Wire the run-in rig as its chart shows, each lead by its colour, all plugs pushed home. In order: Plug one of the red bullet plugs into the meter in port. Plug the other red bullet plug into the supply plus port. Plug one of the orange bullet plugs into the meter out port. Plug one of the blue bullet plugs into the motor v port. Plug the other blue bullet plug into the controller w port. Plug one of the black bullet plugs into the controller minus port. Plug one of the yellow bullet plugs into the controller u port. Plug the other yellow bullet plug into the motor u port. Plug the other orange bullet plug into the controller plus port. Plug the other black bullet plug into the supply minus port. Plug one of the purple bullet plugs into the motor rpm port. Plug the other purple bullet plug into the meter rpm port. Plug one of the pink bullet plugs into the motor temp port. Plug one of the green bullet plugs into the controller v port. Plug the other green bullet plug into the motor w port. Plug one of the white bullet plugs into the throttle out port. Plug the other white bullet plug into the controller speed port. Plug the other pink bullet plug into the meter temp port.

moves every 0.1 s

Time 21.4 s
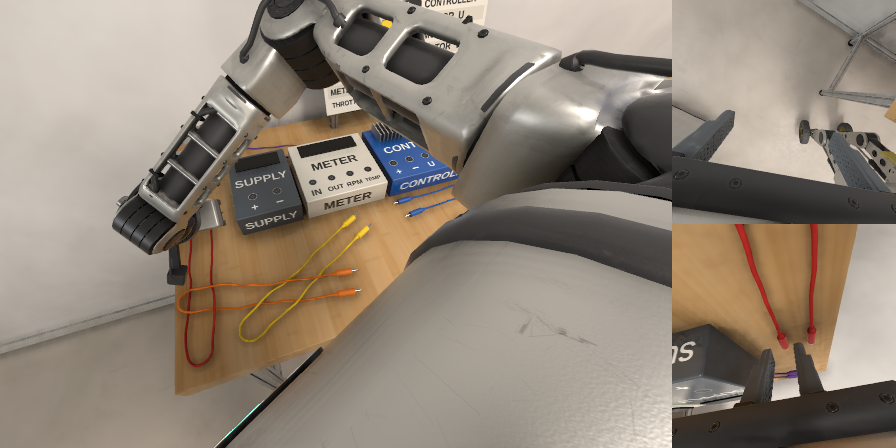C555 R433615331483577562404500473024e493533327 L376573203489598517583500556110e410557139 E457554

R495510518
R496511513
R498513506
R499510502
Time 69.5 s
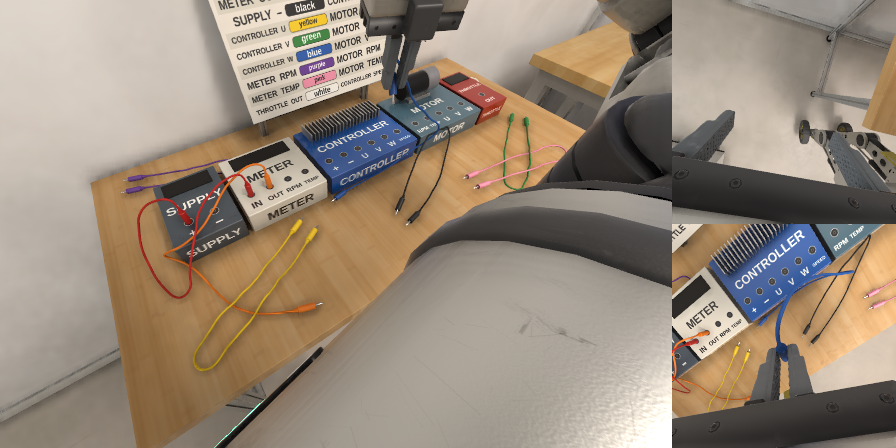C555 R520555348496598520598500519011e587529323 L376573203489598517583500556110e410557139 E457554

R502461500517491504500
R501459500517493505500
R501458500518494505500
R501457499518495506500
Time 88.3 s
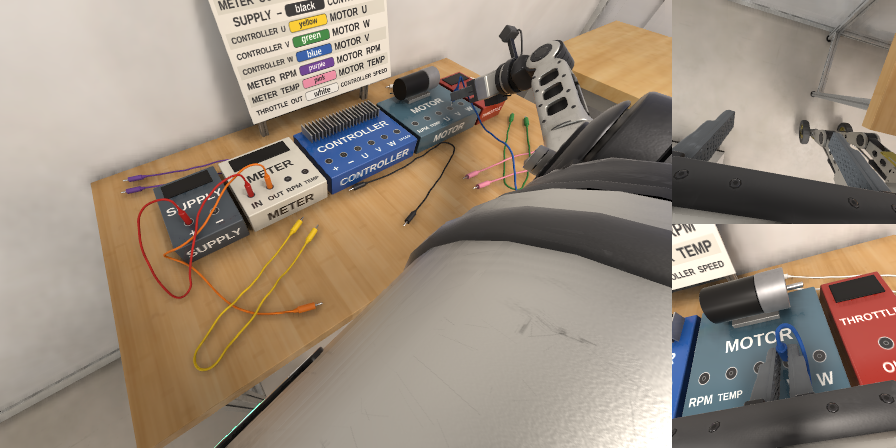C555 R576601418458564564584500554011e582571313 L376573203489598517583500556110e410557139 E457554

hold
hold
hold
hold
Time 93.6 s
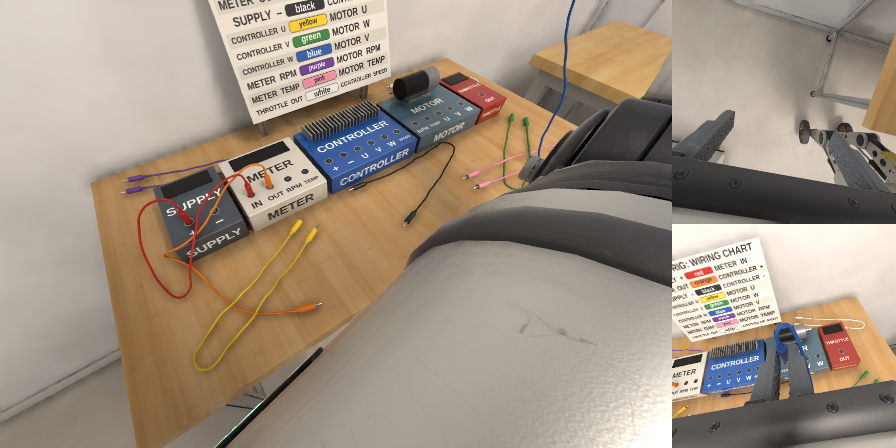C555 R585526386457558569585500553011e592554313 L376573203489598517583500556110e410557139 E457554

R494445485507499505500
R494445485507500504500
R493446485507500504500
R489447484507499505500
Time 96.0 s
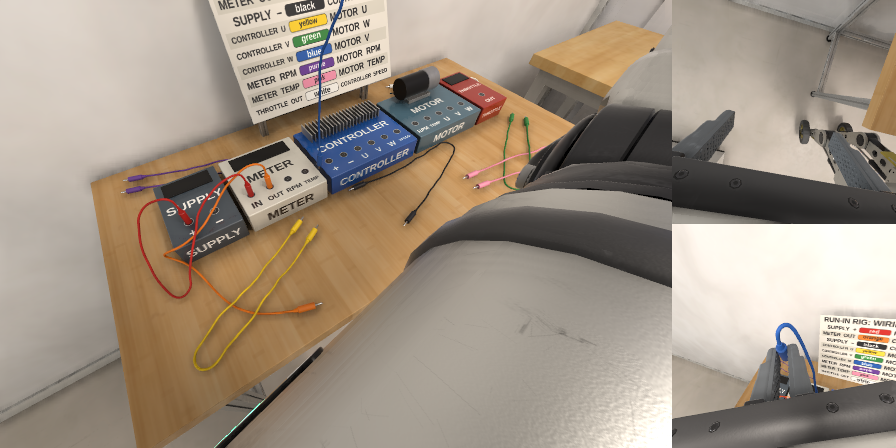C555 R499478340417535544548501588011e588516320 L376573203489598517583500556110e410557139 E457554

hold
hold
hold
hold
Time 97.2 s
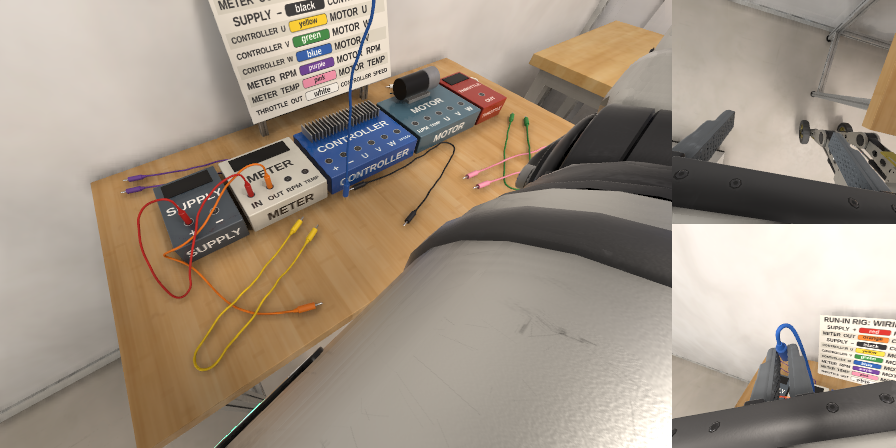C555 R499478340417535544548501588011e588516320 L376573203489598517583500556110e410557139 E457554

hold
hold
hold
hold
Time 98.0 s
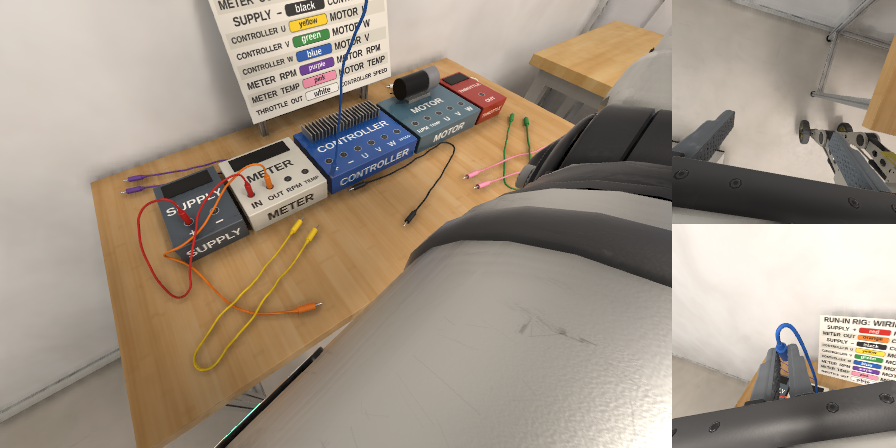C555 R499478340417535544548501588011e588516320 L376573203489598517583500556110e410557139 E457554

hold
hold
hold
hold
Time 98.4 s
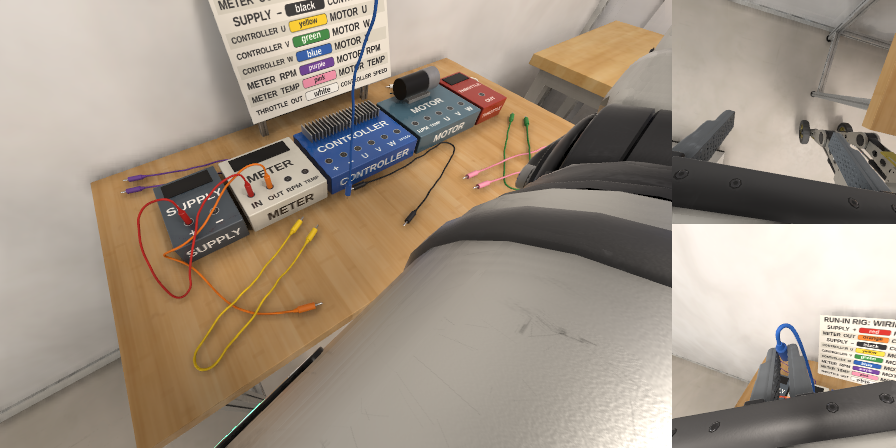C555 R499478340417535544548501588011e588516320 L376573203489598517583500556110e410557139 E457554

hold
hold
hold
hold
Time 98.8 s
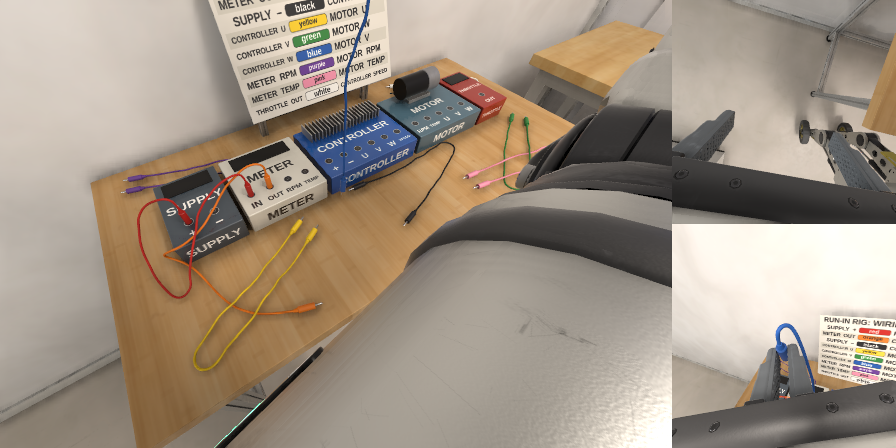C555 R499478340417535544548501588011e588516320 L376573203489598517583500556110e410557139 E457554

hold
hold
hold
hold
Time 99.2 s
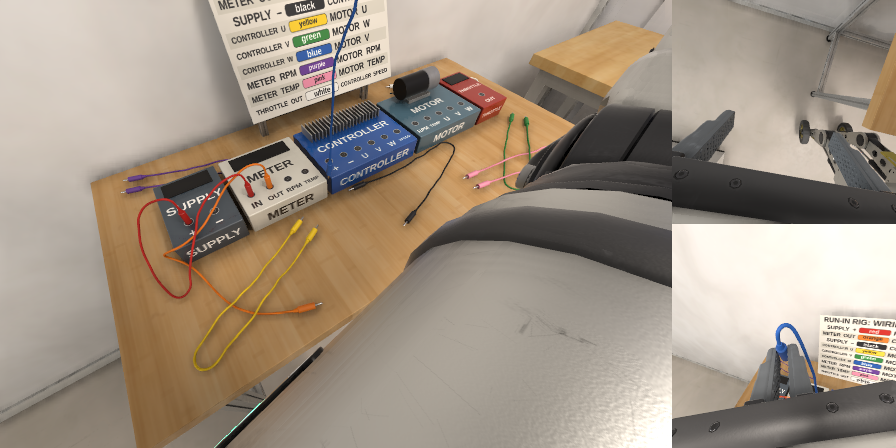C555 R499478340417535544548501588011e588516320 L376573203489598517583500556110e410557139 E457554

hold
hold
hold
hold
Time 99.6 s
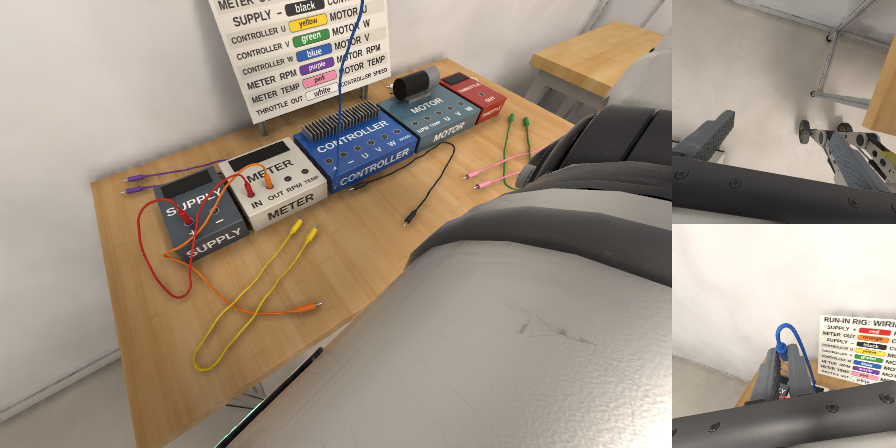C555 R499478340417535544548501588011e588516320 L376573203489598517583500556110e410557139 E457554

hold
hold
hold
hold
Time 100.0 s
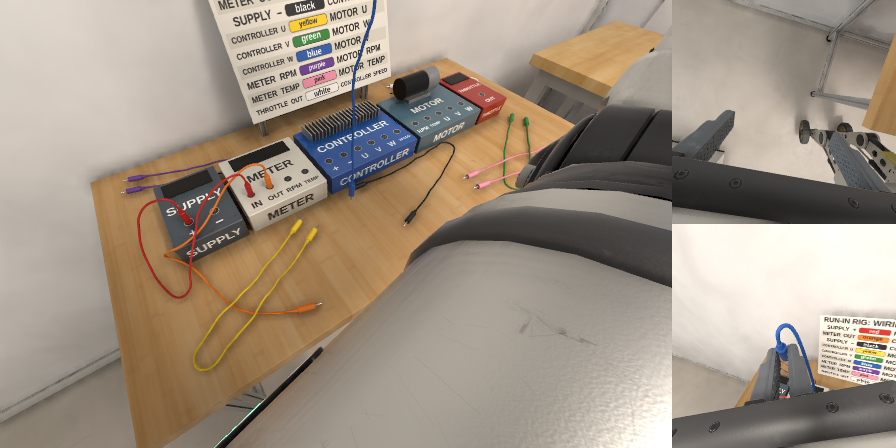C555 R499478340417535544548501588011e588516320 L376573203489598517583500556110e410557139 E457554

hold
hold
hold
hold
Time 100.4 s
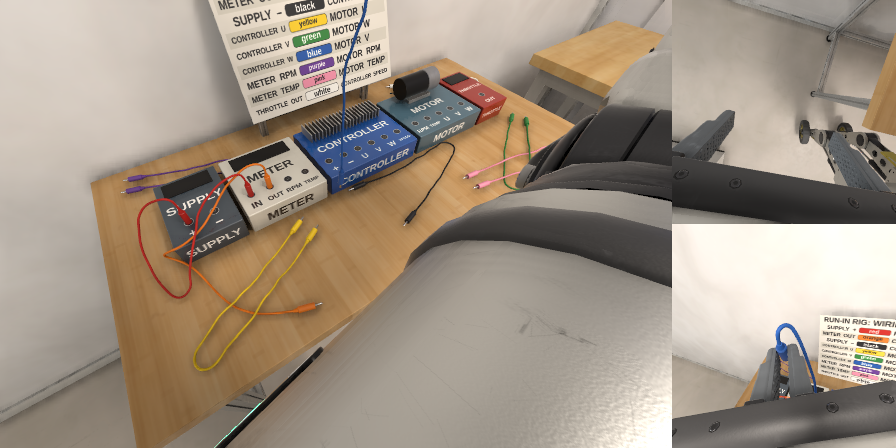C555 R499478340417535544548501588011e588516320 L376573203489598517583500556110e410557139 E457554

hold
hold
hold
hold
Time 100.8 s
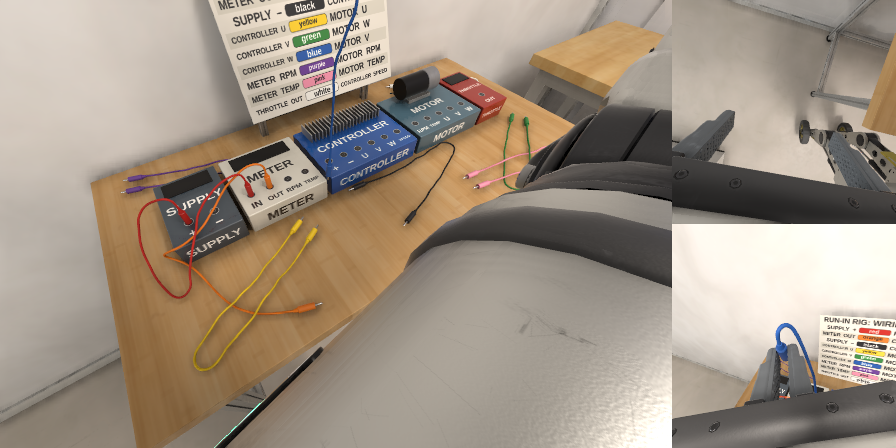C555 R499478340417535544548501588011e588516320 L376573203489598517583500556110e410557139 E457554

hold
hold
hold
hold
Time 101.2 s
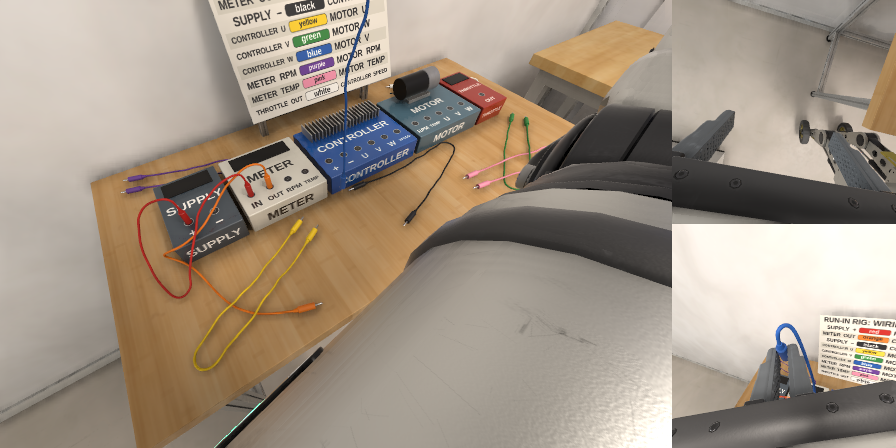C555 R499478340417535544548501588011e588516320 L376573203489598517583500556110e410557139 E457554

hold
hold
hold
hold
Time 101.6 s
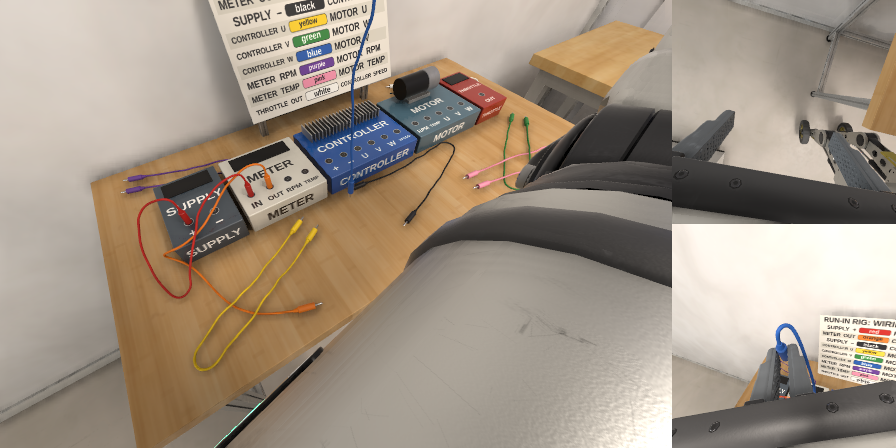C555 R499478340417535544548501588011e588516320 L376573203489598517583500556110e410557139 E457554

hold
hold
hold
hold
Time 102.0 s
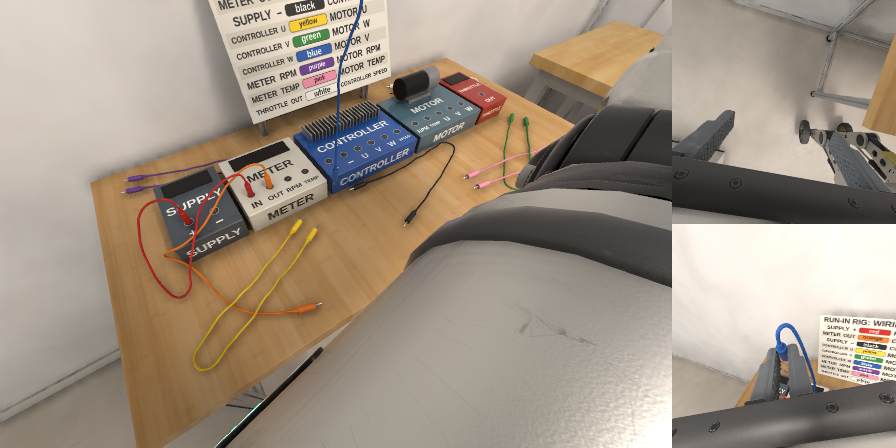C555 R499478340417535544548501588011e588516320 L376573203489598517583500556110e410557139 E457554

hold
hold
hold
hold
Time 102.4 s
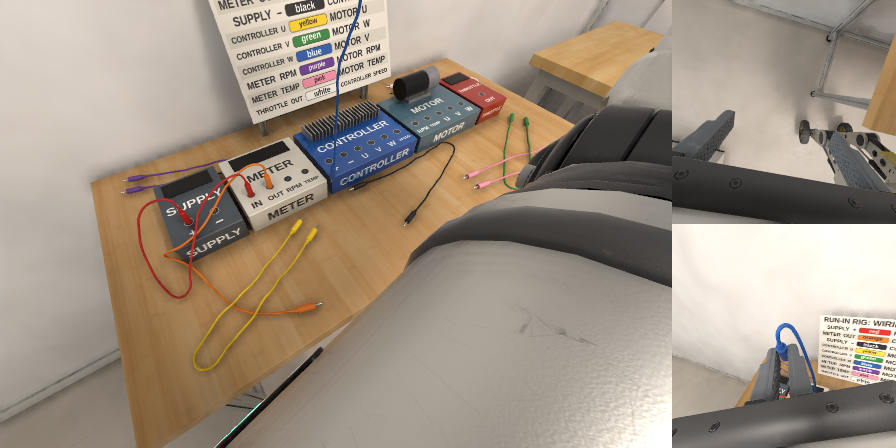C555 R499478340417535544548501588011e588516320 L376573203489598517583500556110e410557139 E457554

hold
R501508493
R503517487501500500500
R506526483
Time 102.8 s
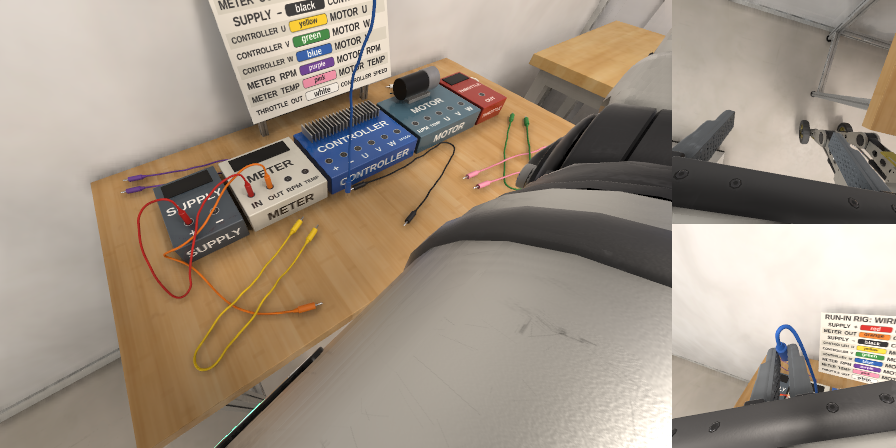C555 R499481337417534545548500588011e589519320 L376573203489598517583500556110e410557139 E457554

R510532484500501499500
R517538493499502499500
R524542504499503498500
R529544514499504498500
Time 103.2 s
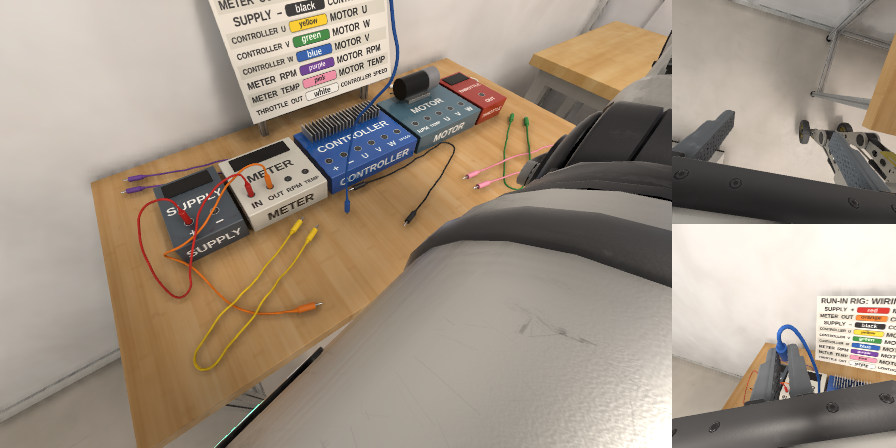C555 R506497334419535547550500586011e593536318 L376573203489598517583500556110e410557140 E457554

R532543519498504497500e505555483
R533543521498505497500e502550478
R533542522498506496500e501547476
R533541523498507496500
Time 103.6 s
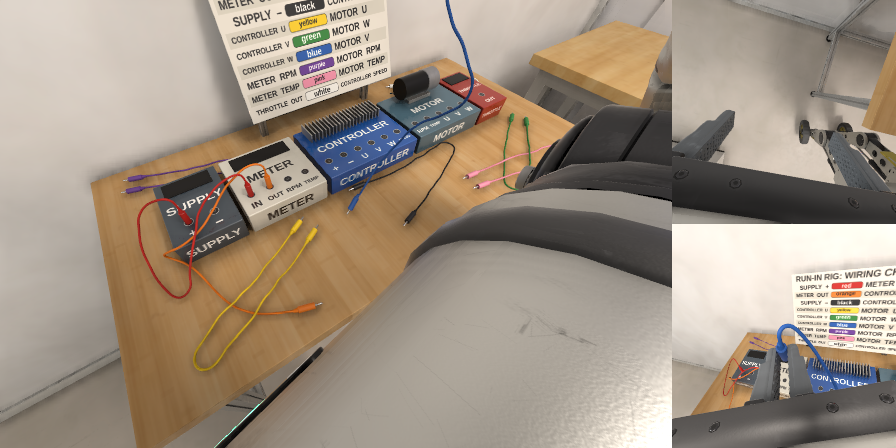C555 R520515343424539552556500583011e594559309 L376573203489598517583500556110e410557139 E457554

R534540525497507496500
R536539526496508495500
R537537528496510494500
R537536529496511494500
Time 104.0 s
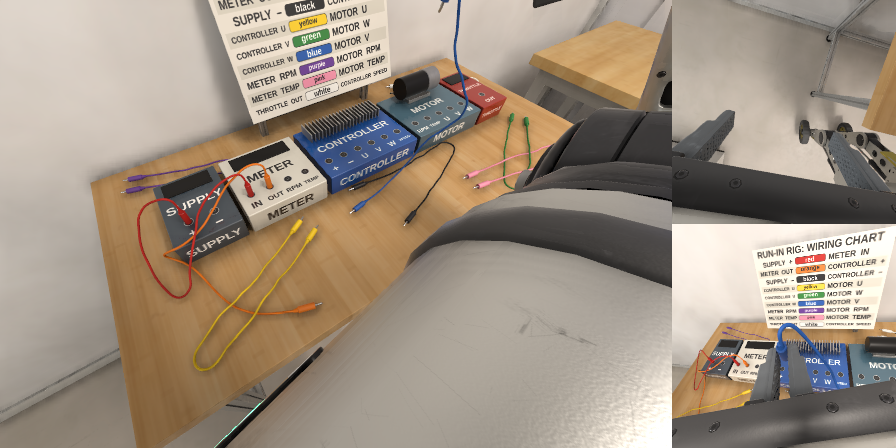C555 R535532354433547558566500576011e592572299 L376573203489598517583500556110e410557139 E457554

R537535530495511495500
R537535530494511495500e504505484
R537534530494511495500
R536534531495510495500
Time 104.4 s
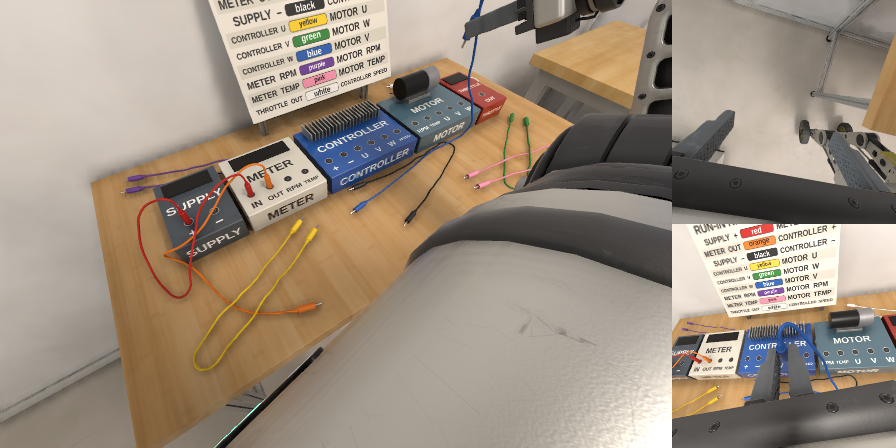C555 R551547367447556563576500565011e593575292 L376573203489598517583500556110e410557139 E457554

R535534533495509496500
R533533535496508496500
R530531537497506497500
R527530539498504498500
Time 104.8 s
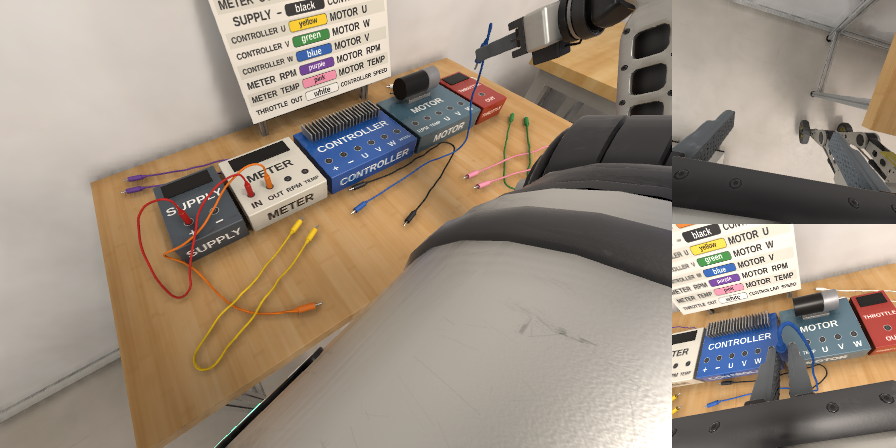C555 R566562381457563564583500556011e593575292 L376573203489598517583500556110e410557139 E457554

R525530541499503499500
R523529542
R522528543
R520527545
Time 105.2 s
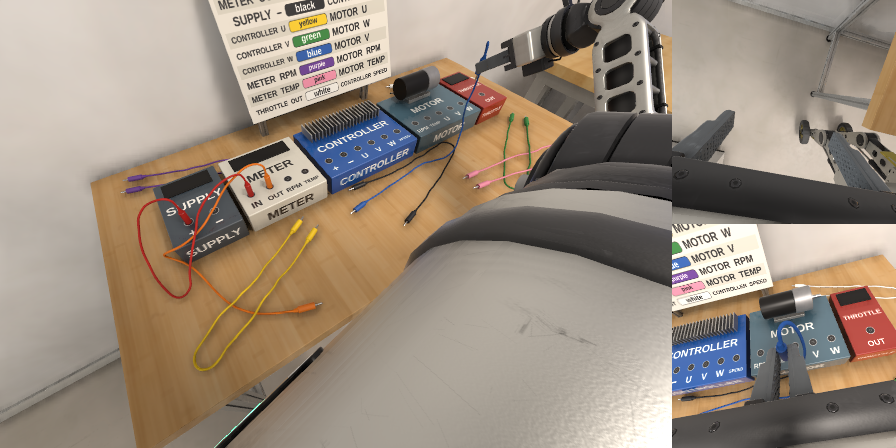C555 R576575399458565564584500554011e592572299 L376573203489598517583500556110e410557139 E457554

R516525545
R503522542
R491521536
R490527522
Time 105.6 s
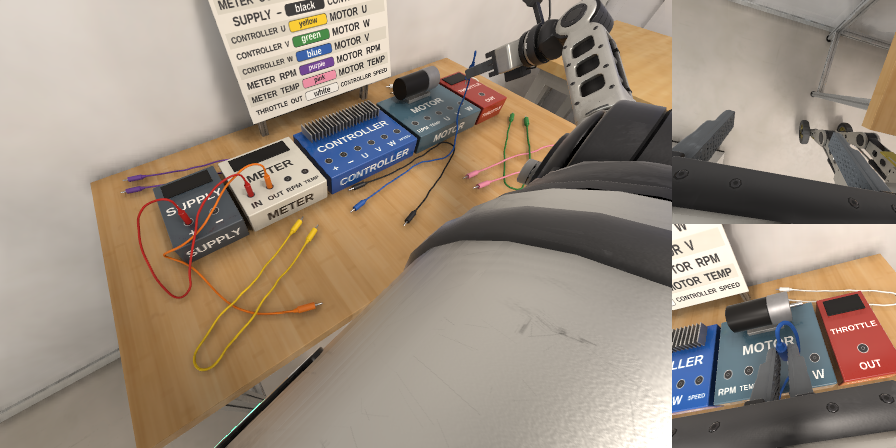C555 R578587416459565564584500554011e588565311 L376573203489598517583500556110e410557139 E457554

R496535509
R499533502
R499523501
R499511500
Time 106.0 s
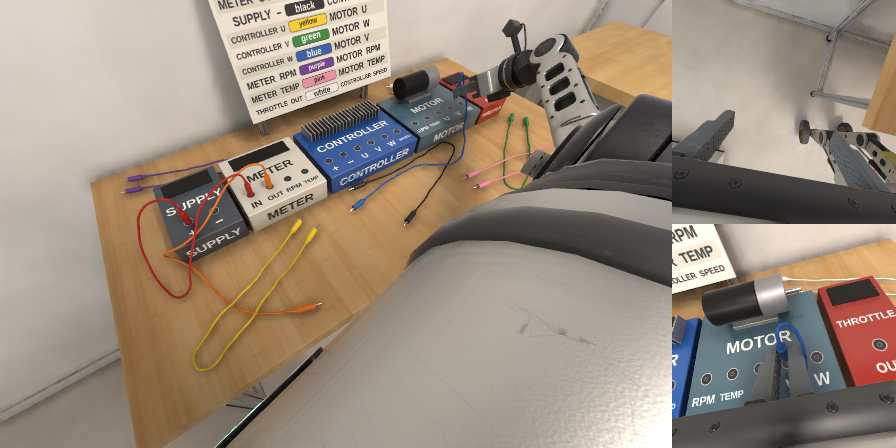C555 R577600418459564565584500554011e584569312 L376573203489598517583500556110e410557139 E457554

hold
hold
hold
hold
hold
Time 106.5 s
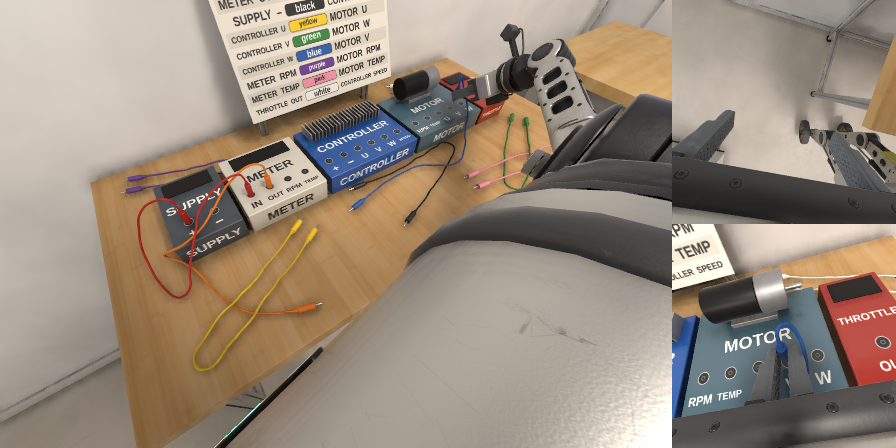C555 R577601418459564565584500554011e584569312 L376573203489598517583500556110e410557139 E457554

R500501501
R499503501
R498505501
R499506501
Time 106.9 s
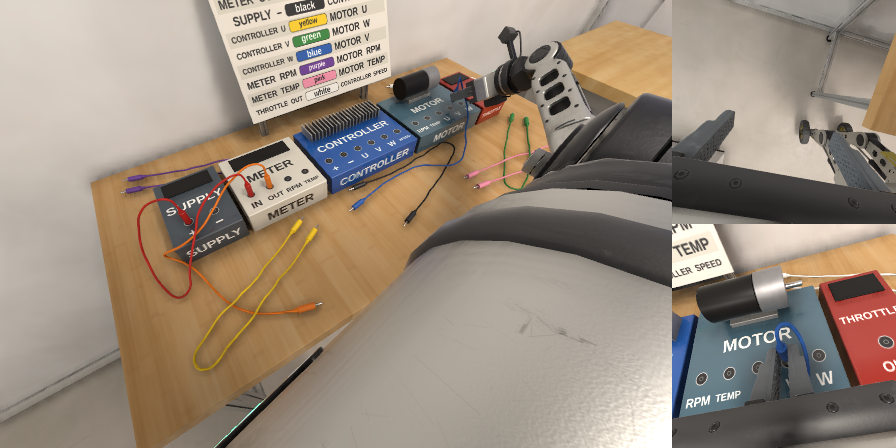C555 R577602418459564565584500554011e584570312 L376573203489598517583500556110e410557139 E457554

R500505501
R500505500
R500506499
R500506500
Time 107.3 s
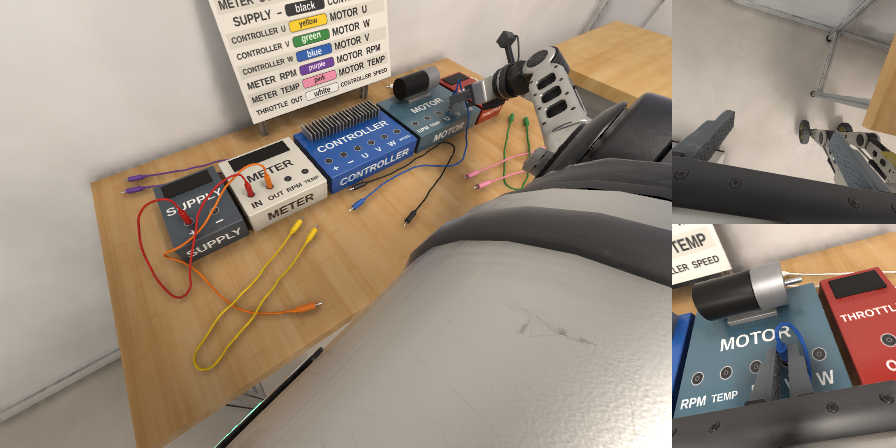C555 R577604419459564565584500554011e583570313 L376573203489598517583500556110e410557140 E457554

R500508500
R500510500
R500511500
R500509500
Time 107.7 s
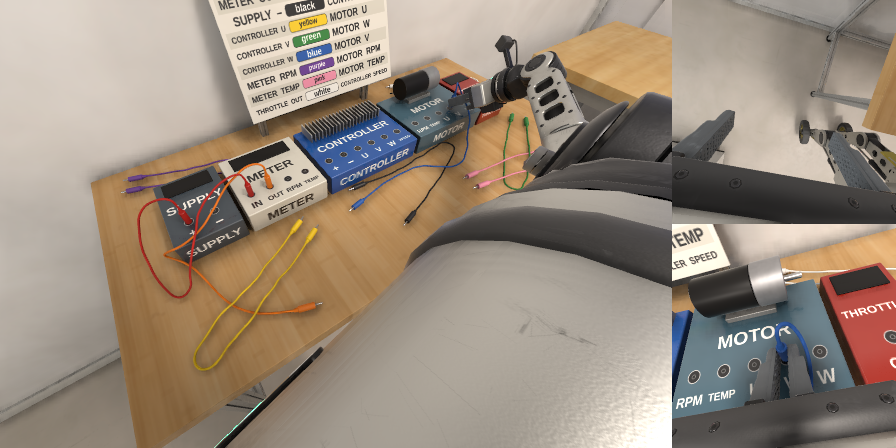C555 R577605419459564565584500554011e582571313 L376573203489598517583500556110e410557140 E457554

R500510500
R500512500
R500514500
R500514501
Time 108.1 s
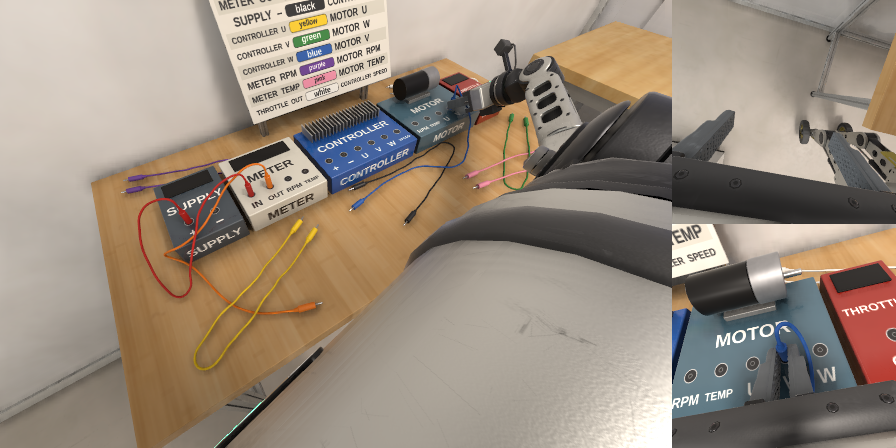C555 R577607419458563566584499554011e582572313 L376573203489598517583500556110e410557140 E457554

R500515500
R500517500
R500519500
R500522500
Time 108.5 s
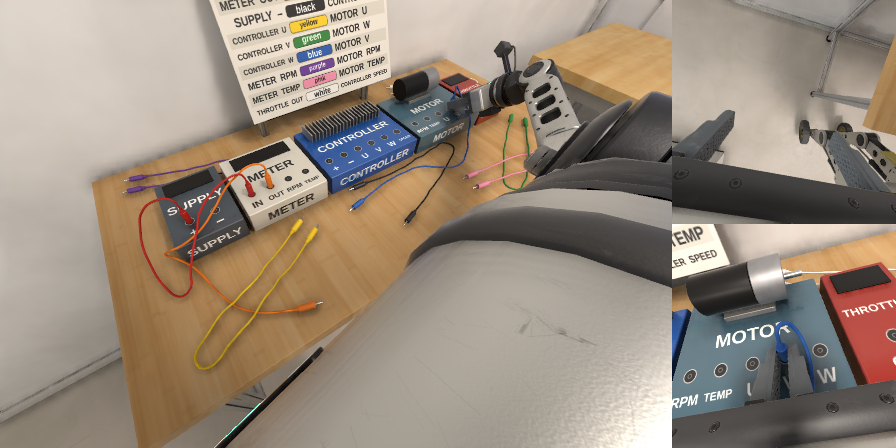C554 R577607420458561567584499554011e582572314 L376573204489598517583499556110e410557140 E457554

R501503501498500499500
hold
hold
hold
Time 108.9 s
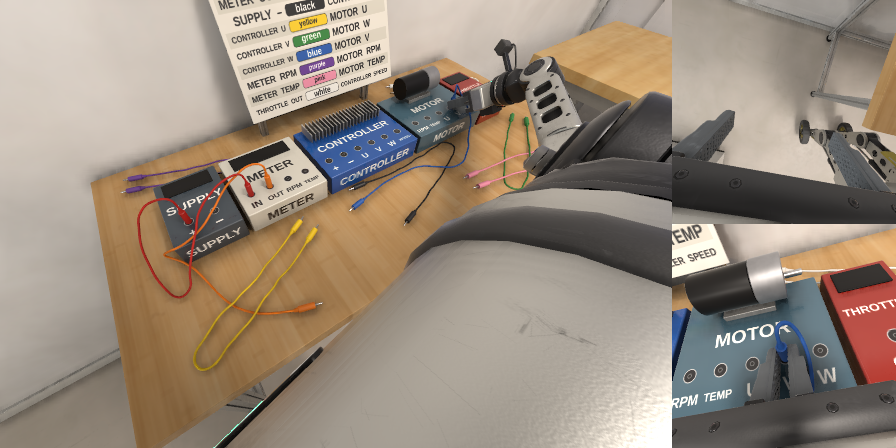C555 R577607419458562566584499554011e582572313 L376573203489598517583500556110e410557140 E457554

hold
hold
R500501501500500500500
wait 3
R501501500500500500514
hold
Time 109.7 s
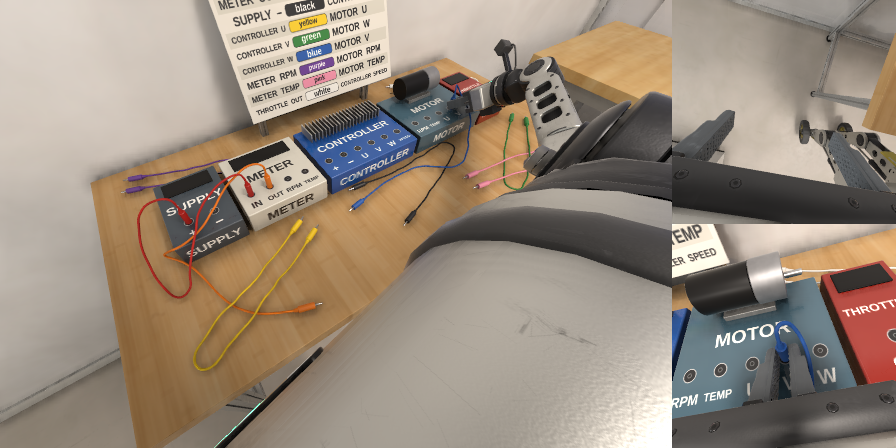C555 R576607419458562566584500554013e582572313 L376573203489598517583500556110e410557140 E457554

hold
hold
R501497498499501499500
R504491493498501499500
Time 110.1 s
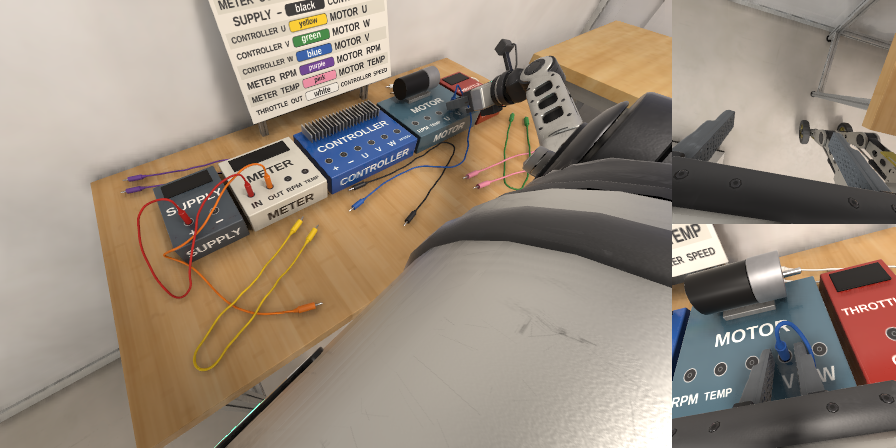C555 R577606418459563565584500554025e582572312 L376573203489598517583500556110e410557139 E457554

R506483486498502499500
R505474479499504499500
R498470475500508500500
R486473475499513500500
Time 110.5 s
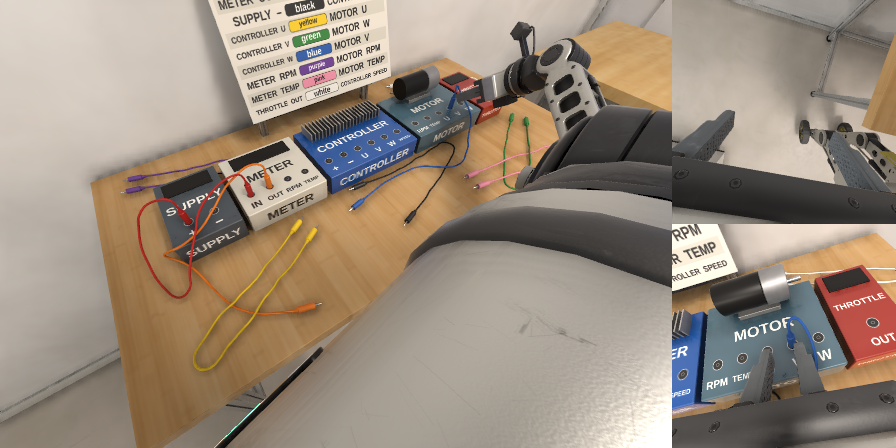C555 R577596409465565568589499546025e589573303 L376573203489598517583500556110e410557139 E457554

R476479476498517499500
R472483477497518499500
R472486477496518499500
R474491477493517499500
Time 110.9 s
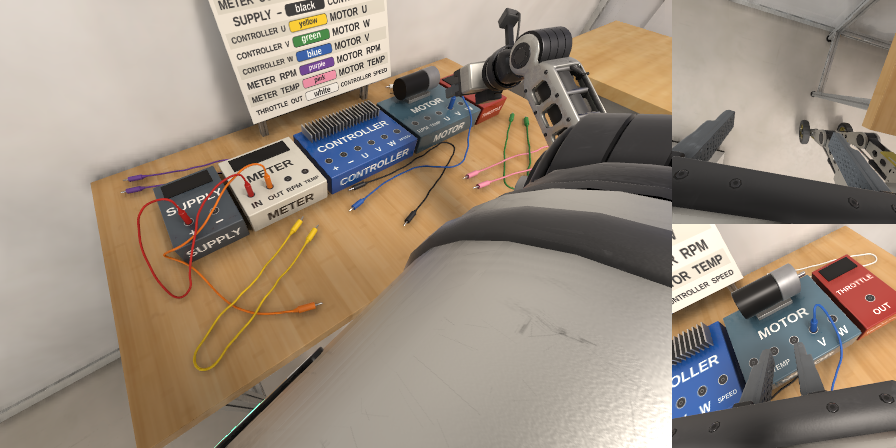C555 R566588399486569571598499521025e591577294 L376573203489598516583500556110e410557139 E457554

R476497477491515499500
R478502478488514499500
R480506480486512499500
R481508481485511499500
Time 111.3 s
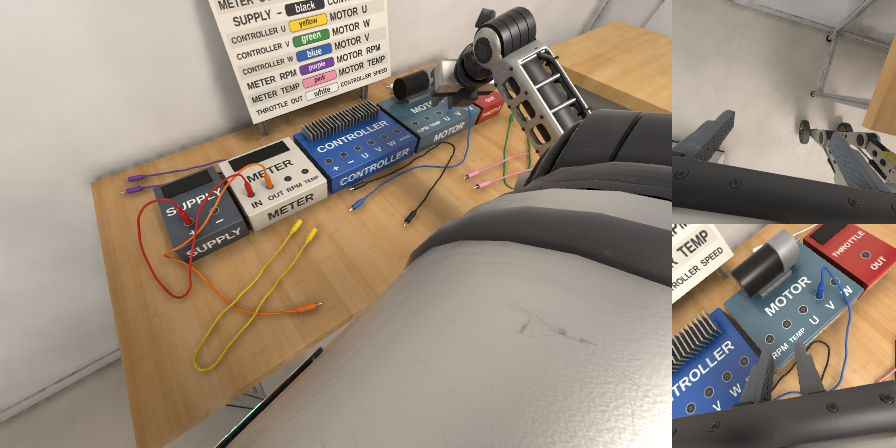C555 R558589390499579561600499503025e590575299 L376573203489598516583500556110e410557139 E457554

R481510480484511500500
R481510480484510501500
R482510480484510502500
R482509480484510502500
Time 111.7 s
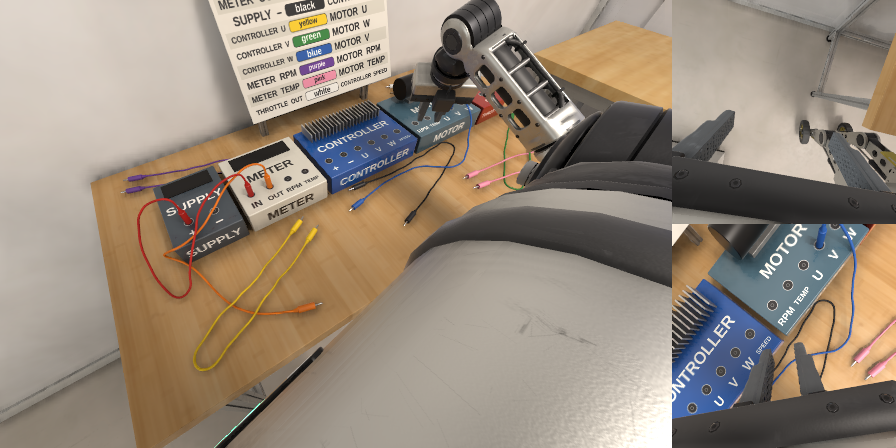C555 R550593382506591541599499488025e587572307 L376573203489598516583500556110e410557139 E457554

R481509480484510502500e493490518
R480509480485510503500e497486516
R480508480485511504500e497485515
R480508480485511505500e496488513
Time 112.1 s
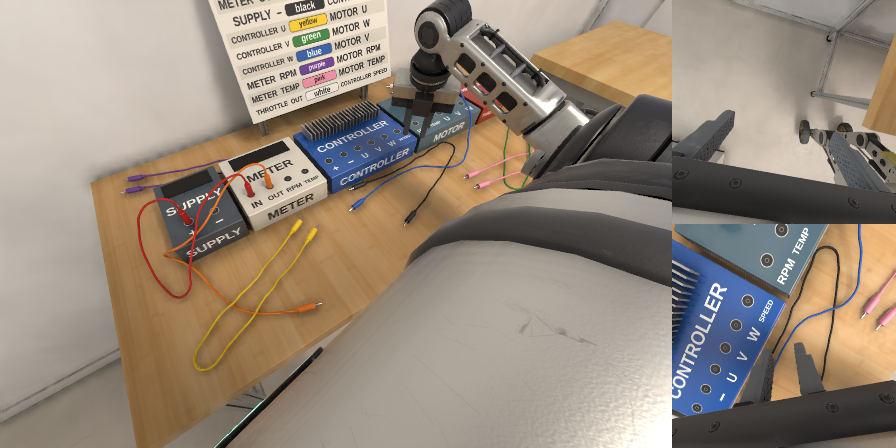C555 R540597372507599516595498470025e584567314 L376573203489598517583500556110e410557139 E457554

R480508481485510505500e495491511
R480508481485510506500e495494509
R481507482486510506500e495496507
R482508483486509506500e496498505
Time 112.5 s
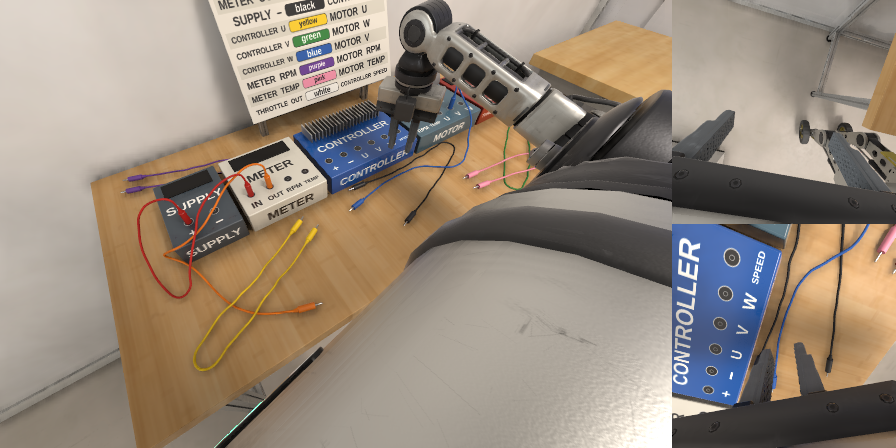C555 R532601364500600494590498457025e582564318 L376573203489598517583500556110e410557139 E457554

R483509484487509507500e497498504
R484510486487509508500e499499502
R486510487487509508500e500499501
R488509489488508508500e500499500
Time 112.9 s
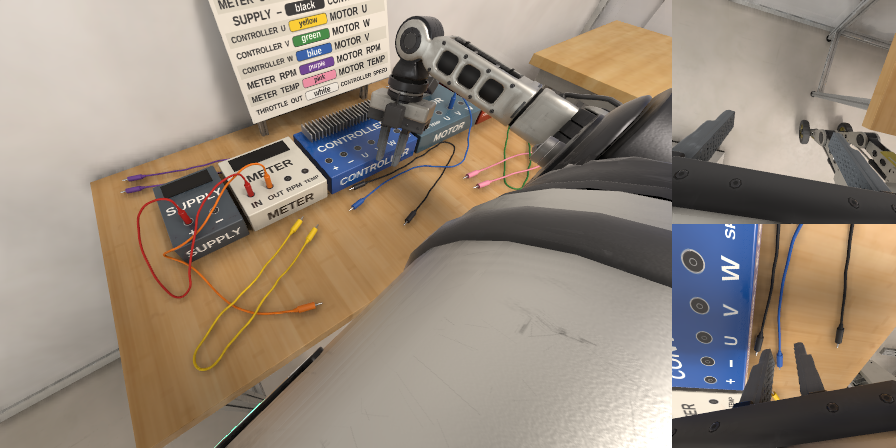C555 R526605358487596476584498445025e581563319 L376573203489598517583500556110e410557139 E457554

R489509490489508508500e501498500
R490510491489507508500e501501499
R491511492489507508500e499507497
R491511492489507508500
